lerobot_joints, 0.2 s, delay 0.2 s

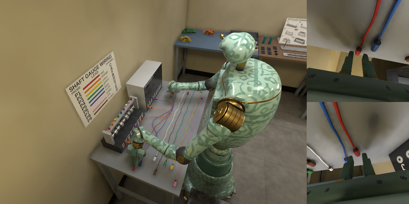R joints 24 20 -31 88 33 -128 141, 473 -333 32, 20 -61 -77, 96 29 1, 23. L joints 28 20 -19 75 31 -128 143, 471 424 29, -3 65 -76, -100 -2 2, 23. Torso joints 424. Base. Camera 121 799 1014, 32 -65 -68, -92 -40 -5
{"right_j1.pos": 24.3, "right_j2.pos": 19.6, "right_j3.pos": -30.8, "right_j4.pos": 88.3, "right_j5.pos": 32.5, "right_j6.pos": -127.5, "right_j7.pos": 140.5, "right_grip.pos": 21, "left_j1.pos": 28.1, "left_j2.pos": 19.8, "left_j3.pos": -19.1, "left_j4.pos": 75.2, "left_j5.pos": 31.2, "left_j6.pos": -128.0, "left_j7.pos": 143.0, "left_grip.pos": 21, "t1.pos": 424.3, "forward.pos": 0.0, "left.pos": 0.0, "turn_left.pos": 0.0}

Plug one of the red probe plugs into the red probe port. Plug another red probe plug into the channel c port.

{"right_j1.pos": 25.0, "right_j2.pos": 21.3, "right_j3.pos": -34.7, "right_j4.pos": 85.7, "right_j5.pos": 32.1, "right_j6.pos": -122.5, "right_j7.pos": 140.1, "right_grip.pos": 21, "left_j1.pos": 28.5, "left_j2.pos": 20.1, "left_j3.pos": -21.3, "left_j4.pos": 71.5, "left_j5.pos": 29.8, "left_j6.pos": -123.3, "left_j7.pos": 142.8, "left_grip.pos": 21, "t1.pos": 424.3, "forward.pos": -0.1, "left.pos": 0.0, "turn_left.pos": 0.0}
